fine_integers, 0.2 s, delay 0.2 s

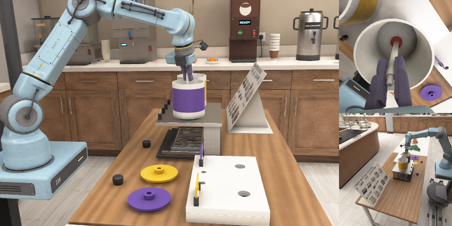R 594 207 290, 14 23 -96, 86 -50 0, 10. Base. Camera 693 -954 477, -14 95 -26, 99 14 -3
59381,20709,28989,-25950,-14894,-3512,1024,0,0,0

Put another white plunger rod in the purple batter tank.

59399,20728,28685,-25955,-14898,-3499,2573,-4,17,-1
